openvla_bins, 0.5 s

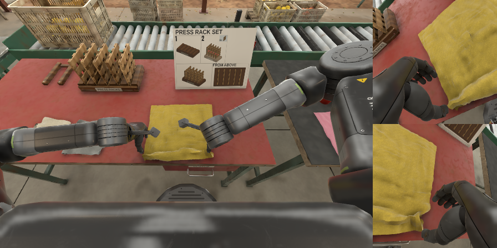R 104 77 584, 0 67 74, 38 -68 62, 60, tips 15 9 124, 21 84 125, 4 84 125, -13 85 122, -28 87 109. L -177 77 585, 0 68 73, 2 73 -68, 60, tips 15 -9 124, 21 -84 125, 4 -85 125, -12 -85 122, -27 -86 110. Base. Head 0 57. Camera 1415, 0 -53 -85

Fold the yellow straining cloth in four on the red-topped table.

128 124 127 129 126 125 160 128 128 128 128 128 128 128 128 128 128 128 128 128 128 128 129 124 126 131 128 128 160 128 128 128 128 128 128 128 128 128 128 128 128 128 128 128 128 128 128 128 128
